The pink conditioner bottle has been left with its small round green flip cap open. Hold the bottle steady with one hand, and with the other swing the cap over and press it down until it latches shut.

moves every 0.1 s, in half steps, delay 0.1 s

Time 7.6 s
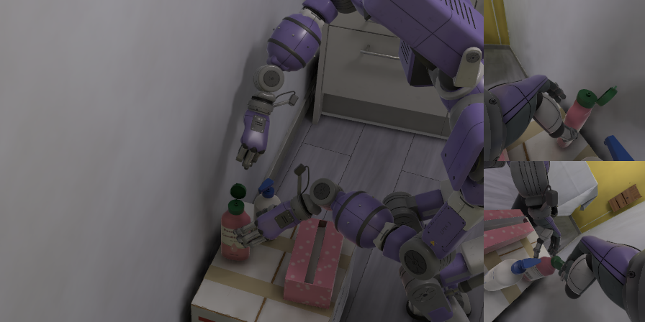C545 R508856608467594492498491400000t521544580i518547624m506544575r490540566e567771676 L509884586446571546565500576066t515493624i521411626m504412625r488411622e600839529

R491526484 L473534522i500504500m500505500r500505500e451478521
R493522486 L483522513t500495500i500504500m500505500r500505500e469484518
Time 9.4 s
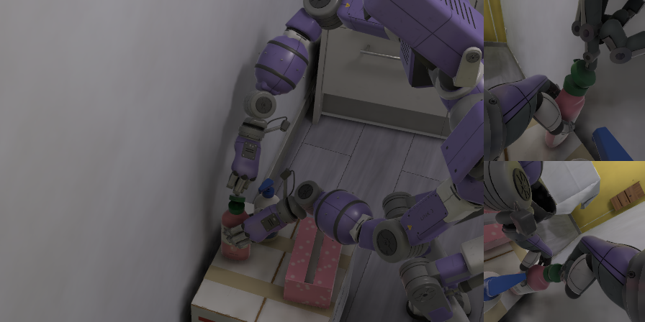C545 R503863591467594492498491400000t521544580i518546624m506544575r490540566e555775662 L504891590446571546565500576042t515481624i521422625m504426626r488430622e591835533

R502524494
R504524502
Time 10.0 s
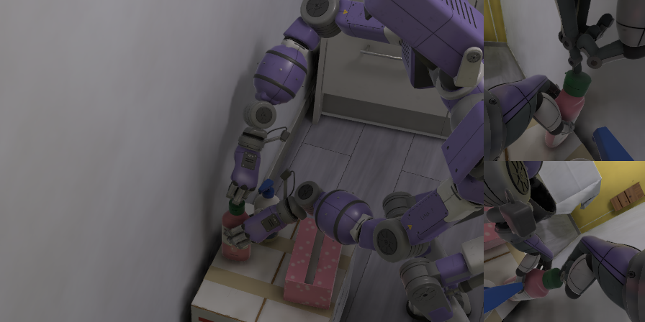C545 R503866588466594491498490401000t521544580i518545623m506544575r490540566e555778662 L504892590446571546565500576042t514481624i520422625m504426626r488430622e591835533

hold
Ri499506502
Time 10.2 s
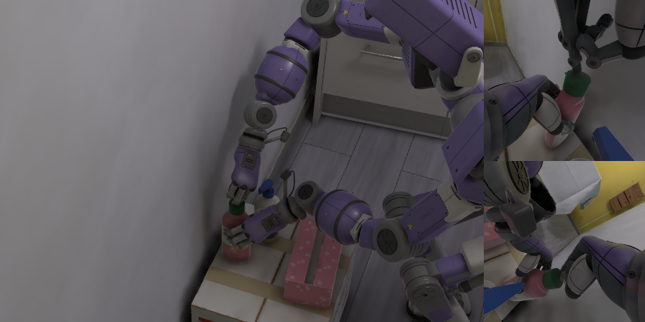C545 R503866588466594491498490401000t521544580i518545624m506544575r490540566e555778662 L504892590446571546565500576042t514481624i520422625m504426626r488430622e591835533

hold
R506530508 Lt502487498i500508499m500505499
R502516506i499507502 Lt501496500i500503500m500502500
R500500504 Lt500501500i500499500m500499500r500499500
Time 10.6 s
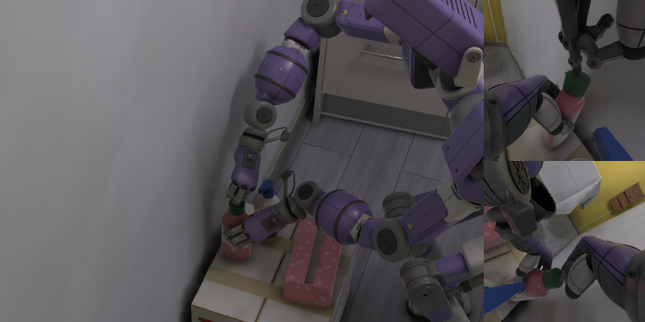C545 R503866589466594491498490400000t521544580i518546624m506544575r490540566e555777662 L504892590446571546565500576043t514482624i520422625m503425626r488430622e591835533

R500482500i499506502 Lt500501500i500499500m500499500r500498500
R504464498 Lt500501500i500498500m500498500r500497500
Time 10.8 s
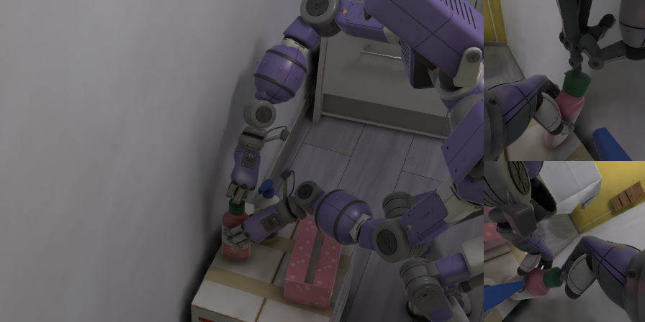C545 R503865589467594492498491400000t521544580i517548625m506544575r490540566e554775662 L504891590446570546565500576045t514483625i520421626m503425626r488430622e591835533

R512454501i500501500 Lt500502500i500498500m500498500r500497500
R520452503i500497499 L502500498t500506500i500495500m500493500r500493500
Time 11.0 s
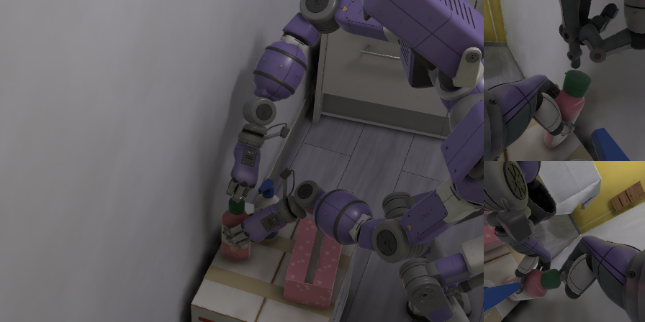C545 R504861589467594492498491400000t521544580i517552626m506544575r490540566e554771662 L504891590446570546565500576047t514484624i520420626m503424626r488428622e591835533

R528458502 L508492494t501511500i500490500m500489500r500486500e499502482
R534464502 L515482485t501515500i501485500m501485499r500481500e498504464
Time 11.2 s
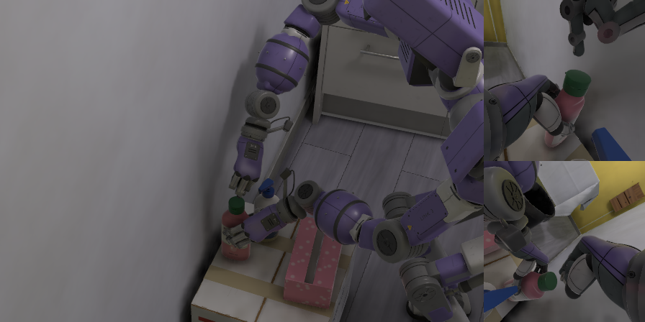C545 R506856589467594492498491400000t521544580i517549625m506544575r490540566e555765664 L504891590446571546565500576053t514487625i520417626m503420626r488424622e591835531

R536470502i500499500 L527468476t501515500i501486500m501486499r500483500e509508447
R536474502 L536454470i501492500r500488500
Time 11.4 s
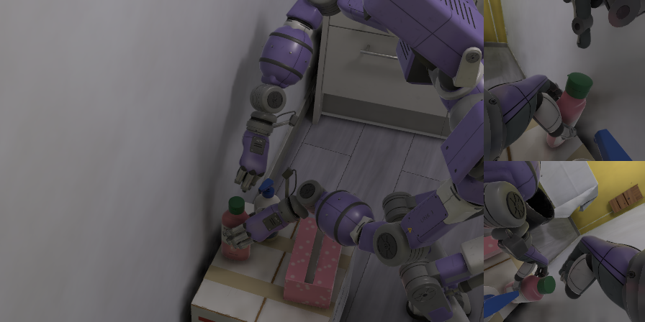C545 R510852589467594492498491400000t521544580i517548625m506544575r490540566e556759664 L506888588446571546565500576073t514496625i521407626m504410626r488411622e592836526

R532482502 L538452468i500499500
R528488500 L534454468t500501500
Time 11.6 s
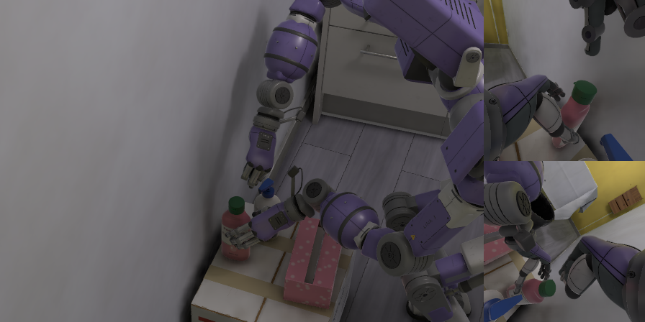C545 R514849589467594492498491400000t521544580i517548625m506544575r490540566e556755664 L510883585446571546565500576085t515503625i521402626m504404625r488404622e595837519

R520492501 L525468479m500499500
R514496501 L515478487
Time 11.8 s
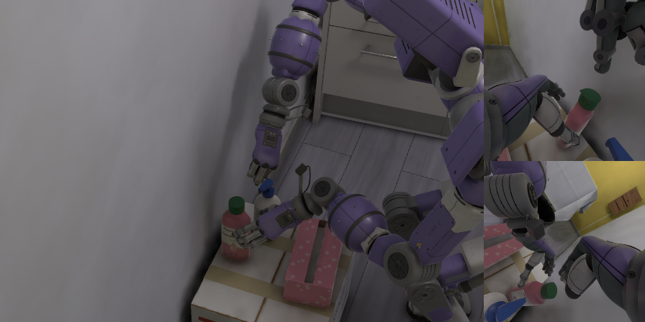C545 R517848589467594492498491400000t521544580i517547624m506544575r490540566e556753664 L514878582446571546565500576085t515504625i521404626m504404625r488403622e597838516

L508490494
R502500500
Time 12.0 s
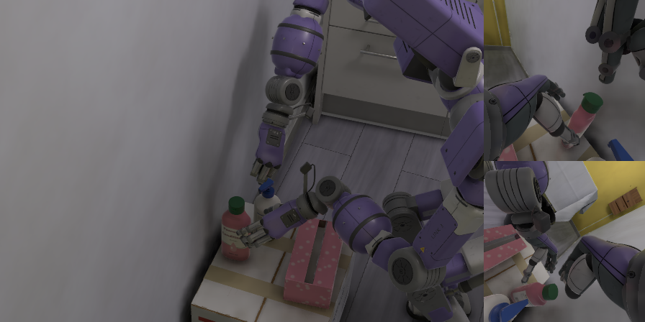C545 R518848590467594492498491400000t521544580i517547624m506544575r490540566e556752664 L515876581446571546565500576085t515504625i521404626m504403625r488403622e598838514

hold
R500500500
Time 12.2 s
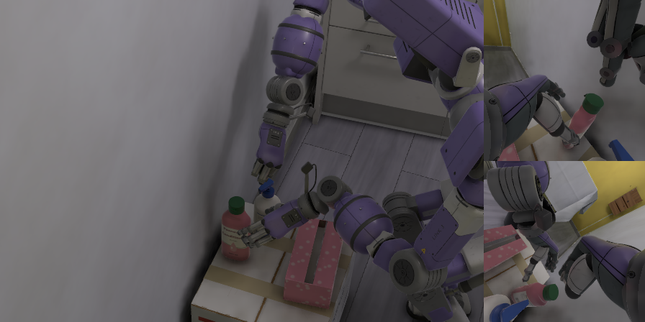C545 R518848590467594492498491400000t521544580i517547624m506544575r490540566e556752664 L515876580446571546565500576085t515504625i521404626m504403625r488403622e598838514

hold
hold
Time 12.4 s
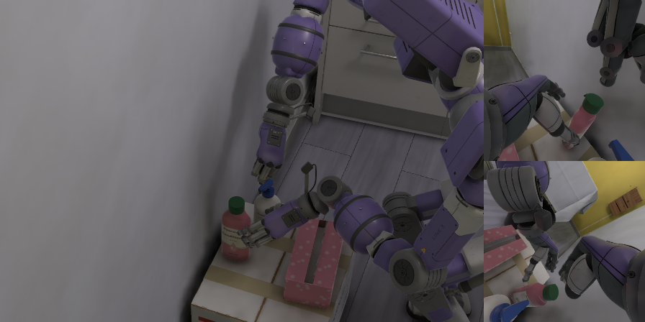C545 R518848590467594492498491400000t521544580i517547624m506544575r490540566e556752664 L515876580446571546565500576085t515504625i521404626m504403625r488403622e598838514

hold
hold
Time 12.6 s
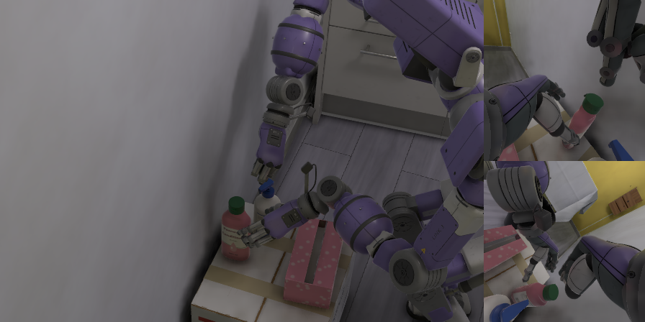C545 R518848590467594492498491400000t521544580i517547624m506544575r490540566e556752664 L515876580446571546565500576085t515504625i521404626m504403625r488403622e598838514

hold
hold
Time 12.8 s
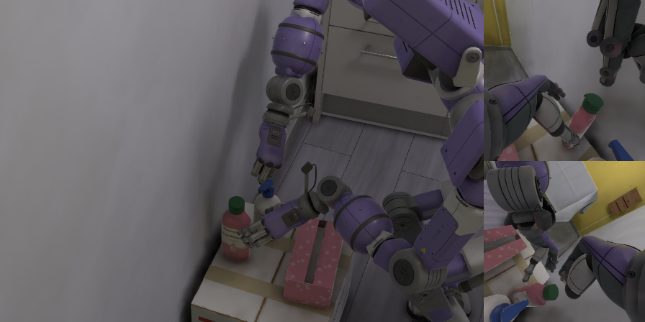C545 R518848590467594492498491400000t521544580i517547624m506544575r490540566e556752664 L515876580446571546565500576085t515504625i521404626m504403625r488403622e598838515

done
